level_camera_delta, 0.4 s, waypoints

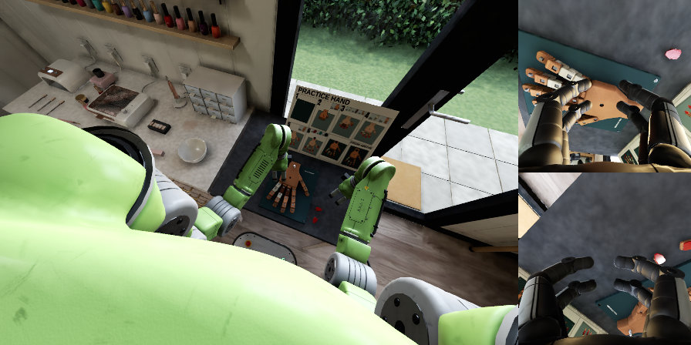R 350 715 248, 0 100 7, -82 4 -56, 25, tips 18 -21 130, 18 20 130, -18 20 131, -18 -20 130. L 95 700 348, 15 99 -2, 10 0 100, 39, tips 19 28 147, 18 -28 147, -18 -28 146, -18 27 146. Base. Camera 767, 0 90 44, 100 0 0

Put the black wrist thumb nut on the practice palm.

R479504489504600499499t500499500i500501500m500500500r500500500 L481502589498396505501t500500500i500499500m500500500r500500500 B500500500
